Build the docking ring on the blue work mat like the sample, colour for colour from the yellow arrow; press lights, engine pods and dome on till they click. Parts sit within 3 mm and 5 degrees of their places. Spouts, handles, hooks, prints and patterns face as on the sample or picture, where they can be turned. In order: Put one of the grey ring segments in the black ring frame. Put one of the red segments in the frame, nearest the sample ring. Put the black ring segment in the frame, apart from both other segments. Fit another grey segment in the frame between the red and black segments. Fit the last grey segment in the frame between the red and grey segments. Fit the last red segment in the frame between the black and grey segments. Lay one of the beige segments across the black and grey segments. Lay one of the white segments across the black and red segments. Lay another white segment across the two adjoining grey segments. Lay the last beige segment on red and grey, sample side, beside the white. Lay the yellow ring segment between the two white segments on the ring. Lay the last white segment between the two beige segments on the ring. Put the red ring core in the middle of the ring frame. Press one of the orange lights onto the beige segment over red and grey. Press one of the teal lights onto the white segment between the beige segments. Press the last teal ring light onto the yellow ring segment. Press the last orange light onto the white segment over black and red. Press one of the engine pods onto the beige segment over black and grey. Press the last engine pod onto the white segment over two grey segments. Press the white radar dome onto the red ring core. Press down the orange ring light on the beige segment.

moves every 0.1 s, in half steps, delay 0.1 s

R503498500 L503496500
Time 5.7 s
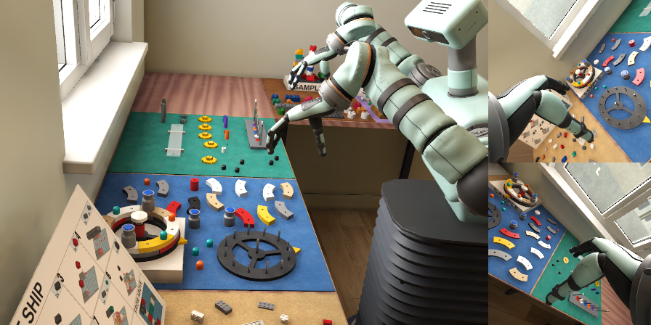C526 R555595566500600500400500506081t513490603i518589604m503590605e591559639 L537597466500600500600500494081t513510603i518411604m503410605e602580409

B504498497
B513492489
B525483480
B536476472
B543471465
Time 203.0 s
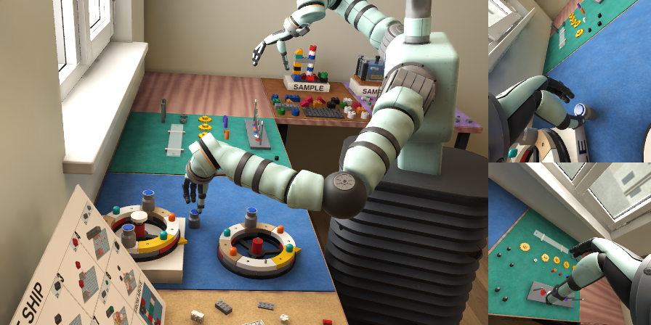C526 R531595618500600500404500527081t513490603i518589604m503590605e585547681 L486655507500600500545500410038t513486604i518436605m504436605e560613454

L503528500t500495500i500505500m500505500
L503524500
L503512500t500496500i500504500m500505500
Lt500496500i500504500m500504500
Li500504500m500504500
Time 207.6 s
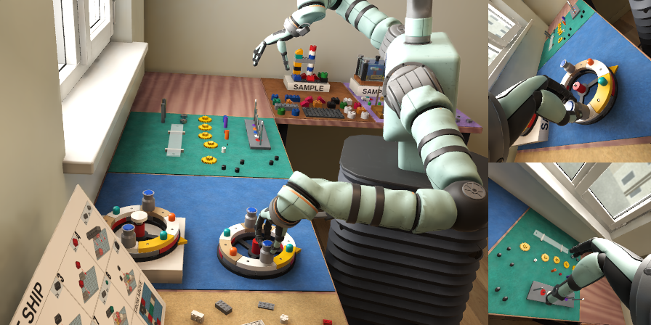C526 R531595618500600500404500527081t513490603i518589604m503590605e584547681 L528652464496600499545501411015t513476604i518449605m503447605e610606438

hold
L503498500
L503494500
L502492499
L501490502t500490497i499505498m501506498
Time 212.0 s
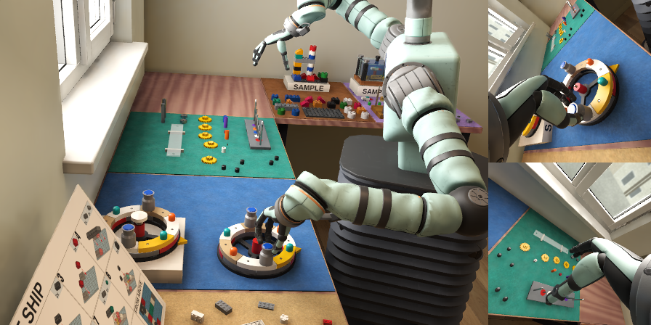C526 R531595618500600500404500527081t513490603i518589604m503590605e584547681 L528650465489599499545504411030t512483604i519442605m502440604e614609440

L438462537500486497500t501503500i499496500
L422478549500484497500t500503500i499494500m501495500
L415490557500482497500t500501500e406500504
L413496558500482497500
L413496558502482499500
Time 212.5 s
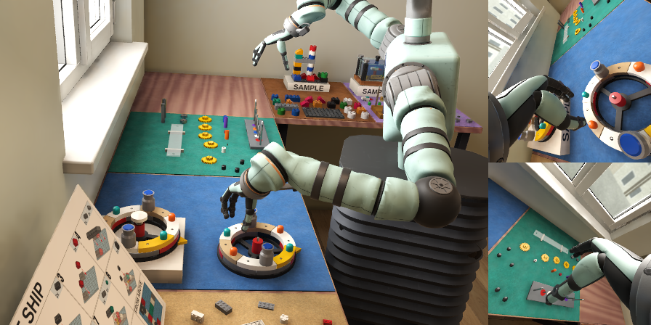C526 R531595618500600500404500527081t513490603i518589604m503590605e584547681 L509644477493600498557502418045t513490605i518432605m503433605e596604438

L412496559502480499500m500499500
L412496559502480499500e404510535
L412496559503482498500e407520545
L412496559503482498500e408522554
L412496559500480497500e411520562
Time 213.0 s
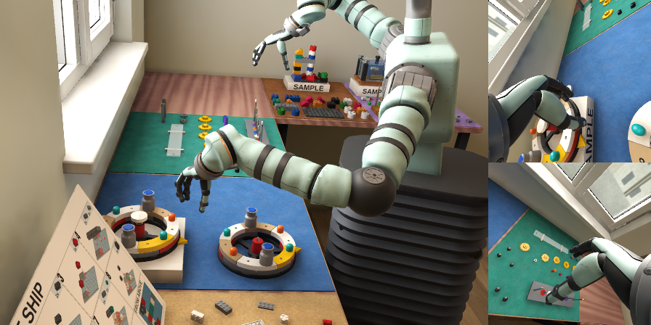C526 R531595618500600500404500527081t513490603i518589604m503590605e585547681 L484644493497600499571501429046t513490605i518432605m503432605e569605445

L412498559502480499500
L416504558502482499500
L423514554502484499500
L438534545500488500500
L457550533500490500500
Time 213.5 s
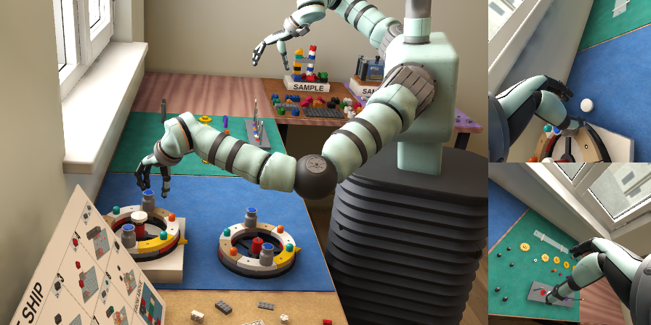C526 R531595618500600500404500527081t513490603i518589604m503590605e585547681 L460647507500600500582500442046t513490605i518432605m503432605e547609464

L477548519
L493540510
L501524504
L503508500
hold
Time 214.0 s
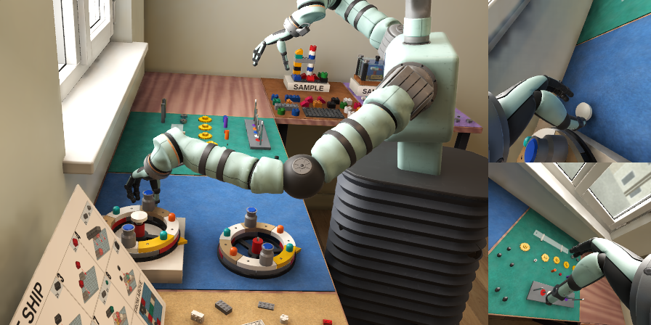C526 R531595618500600500404500527081t513490603i518589604m503590605e585547681 L455658510500600500583500445046t513490605i518432605m503432605e543614473

hold
hold
L503512500
L503526500t500497500i500503500m500503500
L503528500501498502500t500495500i500505500m500505500
L503522500t500495500i500505500
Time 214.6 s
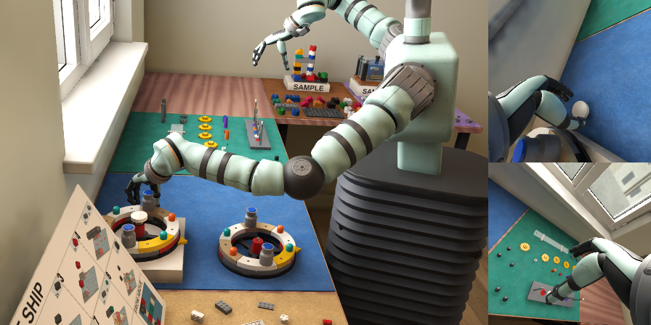C526 R531595618500600500404500527081t513490603i518589604m503590605e585547681 L455661511500600500583500445045t513489605i518432605m503432605e543615474

L503512500t500495500i500505500m500505500
Lt500496500i500505500m500505500
Lt500496500i500505500m500505500
Lt500501500i500506500m500505500
Lt500496499i500502499m500500499
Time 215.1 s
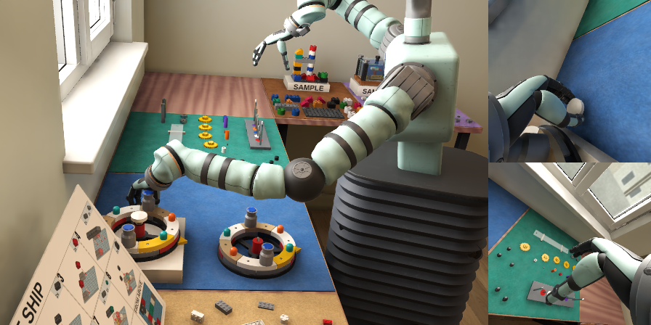C526 R531595618500600500404500527081t513490603i518589604m503590605e585547681 L455665510500600500584500446032t513484605i518439606m503440605e544617474

Lt501489498i500505499m500501500
L501496502t501482496i499508498m500502499
L503476500t501483496i499510498m500504499
L504454499t501484496i499512497m500507498
L510440497
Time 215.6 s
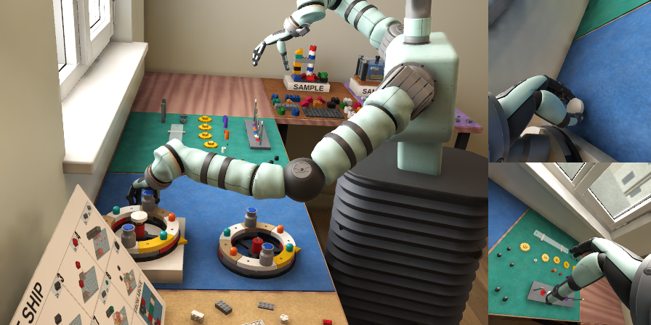C526 R531595618500600500404500527081t513490603i518589604m503590605e585547681 L455663511500600500584500446029t513481604i518440606m503440605e544616474

L518432494
L529430489t501484496
L543434484
L556442479
L567450474
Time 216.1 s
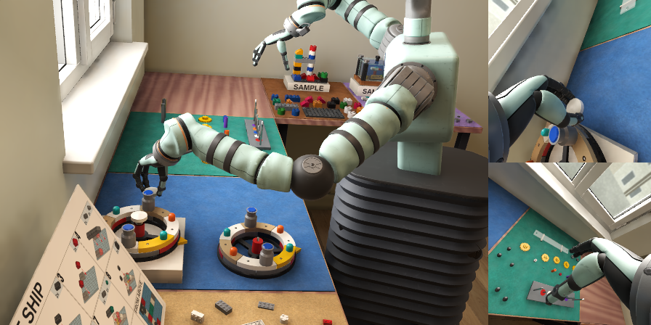C526 R531595618500600500404500526081t513490603i518589604m503590605e585547681 L461646508499600500584501446029t513482604i518440605m503440605e547610464

L578462468
L589474463e565476440
L596484462e575476440
L598492461e581470444
L601496462e585468451
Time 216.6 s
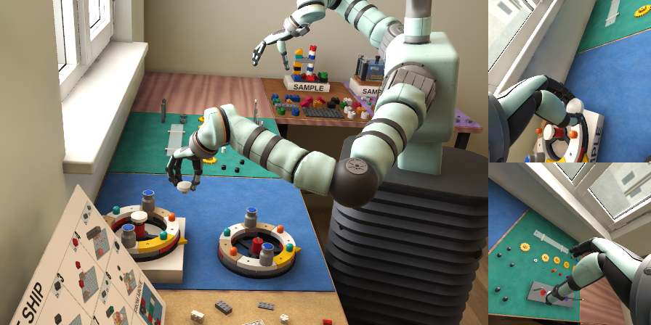C526 R531595618500600500404500526081t513490603i518589604m503590605e585547681 L483637499499600500584501446029t513482604i518440605m503440605e564602447

L602498460e594476459
L601500459e598488468
L598502461e599502480
L589514465499500498500
L578526468
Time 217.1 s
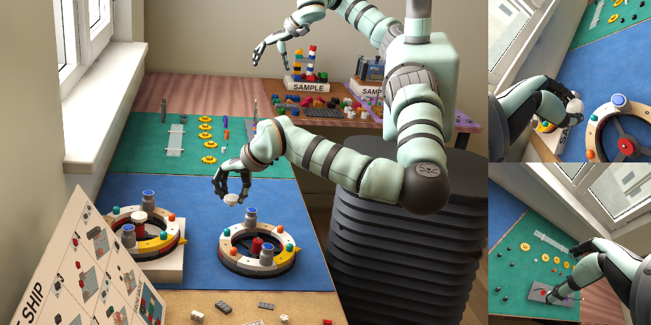C526 R531595618500600500404500527081t513490603i518589604m503590605e585547681 L510638488499600501584501446029t513482604i518441605m503440605e592598436

L557542476
L537550486
L521546492
L510536497499500498500
L504520499
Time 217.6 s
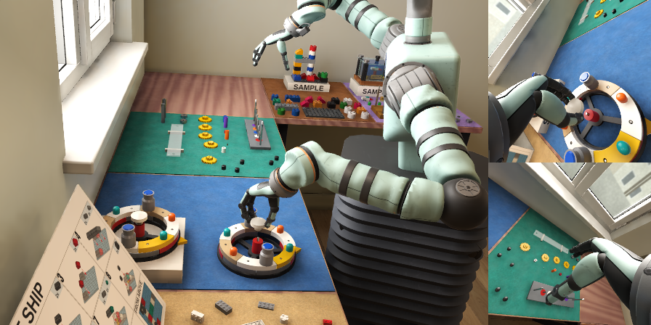C526 R531595618500600500404500527081t513490603i518589604m503590605e584547681 L524649483499600500584501446029t513482604i518440605m503440605e609605438

hold
L501498502
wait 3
L503496500
hold
hold
L503498500502500503500e506512505
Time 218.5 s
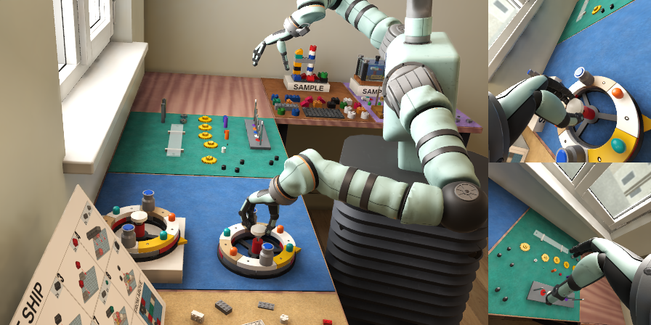C526 R531595618500600500404500527081t513490603i518589604m503590605e584547681 L524652482500600500584500446029t513482604i518441605m503440605e609606438

L504498499504500505500e511518509
L504500499e506510505
L503500500
L501502502
L501502502
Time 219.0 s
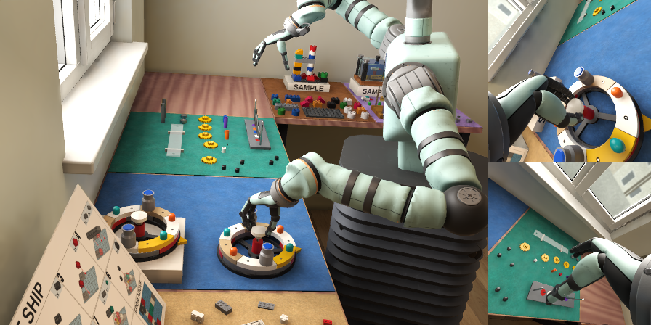C526 R531595618500600500404500527081t513490603i518589604m503590605e584547681 L524653482498600501584502446029t513482604i518441605m503440605e611608439

L503504500
L503504500
hold
hold
hold
L501502502t501476493i500517495m501509497
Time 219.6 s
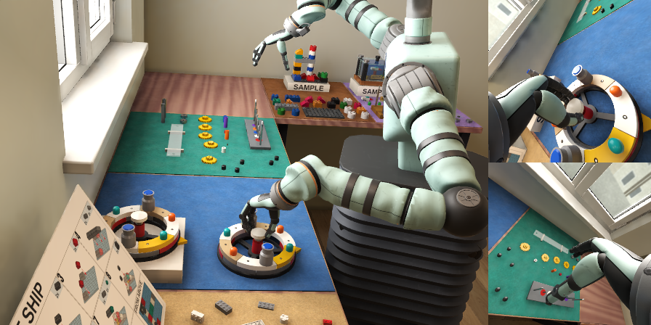C526 R531595618500600500404500527081t513490603i518589604m503590605e584547681 L524654482498600501584502446029t513482604i518440605m503440605e611609440

L503506500t502472490i499520493m501511496
L502506499t502471490i499520493
L502510499
L503514498501500502500
L502516496
